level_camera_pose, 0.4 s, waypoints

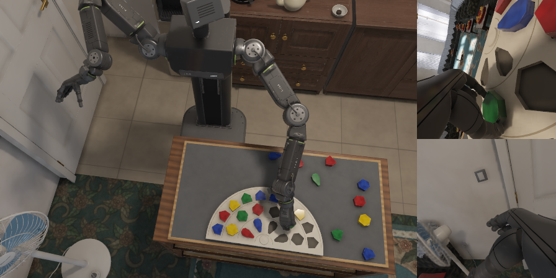R -580 1102 659, -20 53 -82, -96 6 28, 81, tips 13 -10 103, 18 89 104, 3 90 105, -11 90 102, -24 88 86. L 277 1527 281, 45 88 -15, 31 0 95, 31, tips 12 -9 104, 12 -66 105, 5 -38 53, -8 -35 47, -18 -35 43. Base. Camera 1570, -4 91 41, 100 5 0
R355776415480553418404506528081t500500500i500500500m500500500r500500500l500500500 L569882320545588485531500595031t500500500i500500500m500500500r500500500l500500500 B500500500

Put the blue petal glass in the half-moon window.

L569874326544589487528500596035t500503500i500496500m500501504r500500503l500500502
